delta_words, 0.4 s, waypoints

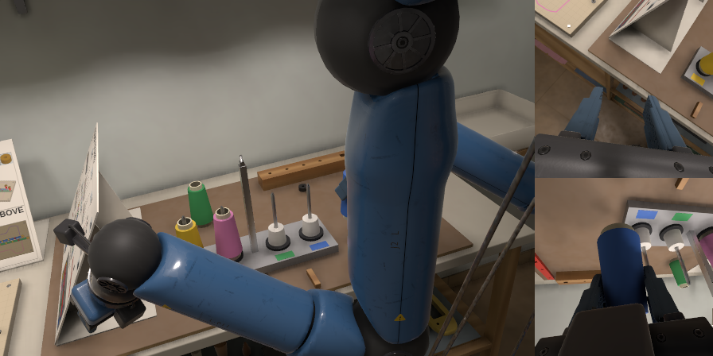R 122 514 813, -37 79 49, -80 0 -60, 49. L -278 482 490, -43 78 44, 72 0 69, 52. Base. Camera 694, -5 51 86, 99 10 0

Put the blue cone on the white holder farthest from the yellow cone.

R left 73 up 71 away 39 ccw 1 close 10 L right 0 B500500500
